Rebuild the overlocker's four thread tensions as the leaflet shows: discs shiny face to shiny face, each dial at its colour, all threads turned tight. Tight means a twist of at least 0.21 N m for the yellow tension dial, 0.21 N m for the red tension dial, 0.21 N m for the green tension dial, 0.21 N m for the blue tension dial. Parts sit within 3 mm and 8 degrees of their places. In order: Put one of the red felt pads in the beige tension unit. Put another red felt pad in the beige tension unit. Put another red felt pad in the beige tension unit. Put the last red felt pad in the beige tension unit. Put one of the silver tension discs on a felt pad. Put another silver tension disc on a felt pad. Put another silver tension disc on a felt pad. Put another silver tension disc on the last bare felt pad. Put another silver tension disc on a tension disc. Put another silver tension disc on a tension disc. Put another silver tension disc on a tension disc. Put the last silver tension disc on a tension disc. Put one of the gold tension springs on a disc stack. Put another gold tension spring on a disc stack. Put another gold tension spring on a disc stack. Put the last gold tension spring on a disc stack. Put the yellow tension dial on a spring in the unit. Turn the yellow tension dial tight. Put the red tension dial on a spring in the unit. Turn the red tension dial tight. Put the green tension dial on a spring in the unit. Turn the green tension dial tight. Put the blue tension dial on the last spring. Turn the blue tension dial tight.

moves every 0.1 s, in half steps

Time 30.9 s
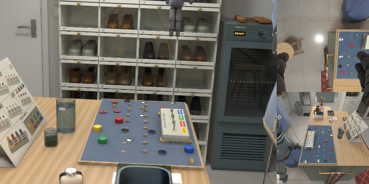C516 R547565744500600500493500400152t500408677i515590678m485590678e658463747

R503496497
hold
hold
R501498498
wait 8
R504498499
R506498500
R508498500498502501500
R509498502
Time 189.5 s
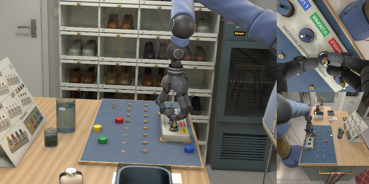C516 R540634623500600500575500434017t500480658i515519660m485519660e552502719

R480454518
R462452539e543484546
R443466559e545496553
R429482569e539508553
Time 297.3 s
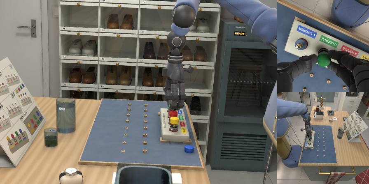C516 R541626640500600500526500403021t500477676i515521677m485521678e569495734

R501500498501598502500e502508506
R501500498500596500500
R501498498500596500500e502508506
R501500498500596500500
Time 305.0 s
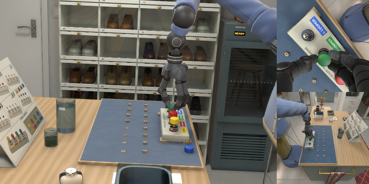C516 R541627640500600501565500424021t500478676i515522678m485522678e569494733

R501496498500598500500
R503496497501598502500e502508508
R503496497501596502500
R501496496500596500500e502508508
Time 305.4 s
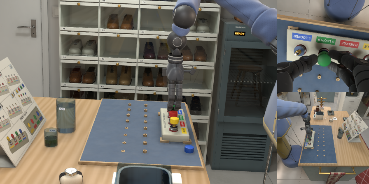C516 R541627640500600500498500400021t500478676i515522678m485522678e569495734

R501496496500598500500
R501496496501598502500e502506506
R501496496501596502500
R501496496500596500500e502506506
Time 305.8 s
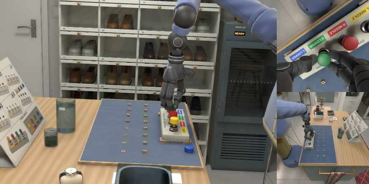C516 R542627640500600500432500427021t500477676i515521678m485521678e569496734

R501496496500596500500
R501496496501590502500e501506504
R499496496501558502500
hold
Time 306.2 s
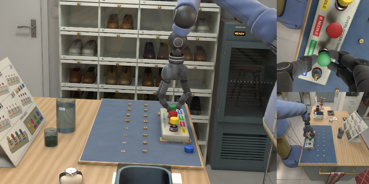C516 R542627640500600500402500479021t500477677i515521678m485521678e568496734

R499496498
hold
Rt500515495i500489496m500489496
R499496498500496500500t500505499i500496499m500496499
R499496498500494500500t500499500i500501500m500501500
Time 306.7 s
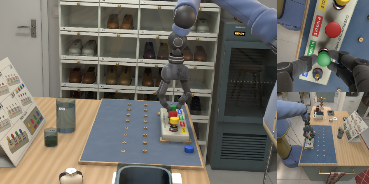C516 R542627639500600500402500479022t500476677i515521678m485521678e568497734

R501498498500494500500t500498500i500502500m500502500
R501498498500492500500t500498499i500504500m500504500
R502498499500484500500t500497499i500504500m500505500
R502498499500472500500t500495499i500505500m500506500
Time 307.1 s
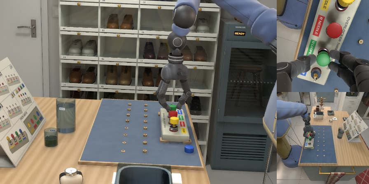C516 R541627640500600500404500472029t500473677i515524678m485525678e568497735

R502498499500446500500t500496500i500504500m500504500e505498503
R502496499500418500500t500498500
R501496498500406500500
R499496498500404500500e503500503
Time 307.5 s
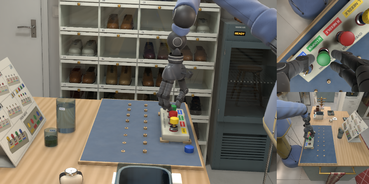C516 R541627640500600500432500427036t500470676i515528678m485528678e569496735

R498498501500404500500
R499496498500404500500e505498503
R501498498500404500500
R501496498500404500500e502498501
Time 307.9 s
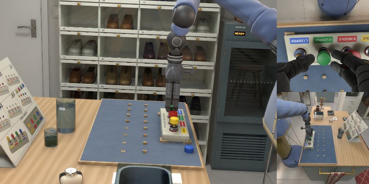C516 R541627640500600500498500400036t500470676i515528678m485529678e569495734

R499498498500406500500
R499498496500406500500e501500502
R501498496500404500500e502496499
R501496496500404500500
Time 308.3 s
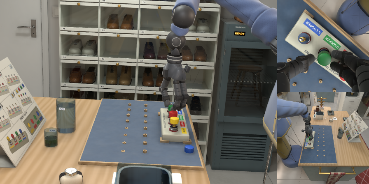C516 R540627640500600500564500423036t500470676i515528678m485529678e569494733

R501496496500404500500e502500501
R501498498500404500500
R501496498500404500500e502498501
R501496496500404500500
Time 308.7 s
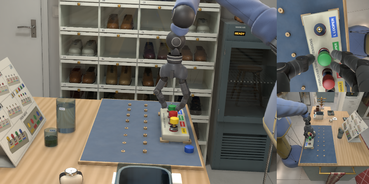C516 R540626640500600500599500485036t500470676i515528678m485529678e569493732

R503496495500404500500e502496499
R503498495500404500500
R503498495500406500500e503498503
R503498497500404500500
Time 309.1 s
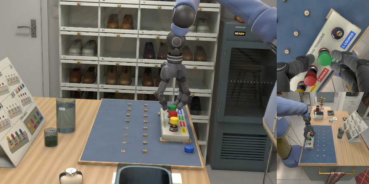C516 R540626639500600500584500554036t500470676i515528678m485529678e569492731

R503496497500404500500e505498503
R505496496499404498500
R505496496499404498500e505498503
R503498497500404500500
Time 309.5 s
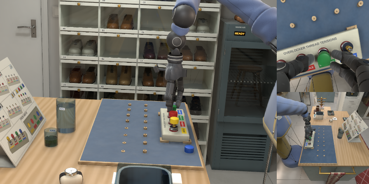C516 R541626639500600500527500596036t500470676i515528678m485529678e569491730

R503498497500406500500e503498503
R503498497500404500500
R504496499500404500500e506498505
R504496499499404498500
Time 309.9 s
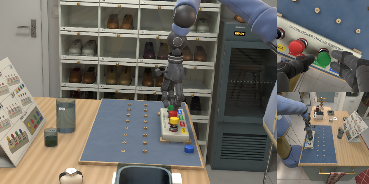C516 R541626639500600500457500590036t500470676i515528678m485529678e570489730

R504496499499404498500e506498507
R502498499498404501500
R502498499498404501500e506498507
R504498501500424500500t500505500i500495500m500495500
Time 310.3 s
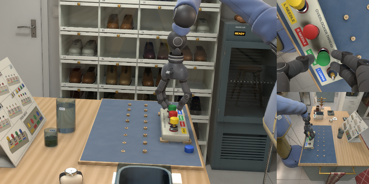C516 R541626639500600500408500539036t500470676i515528678m485529678e571489730

R504496499500460500500
Rm500495500
R501498498500502500500t500504500i500495500m500495500
R501498498502510499500t500504500i500495500m500495500
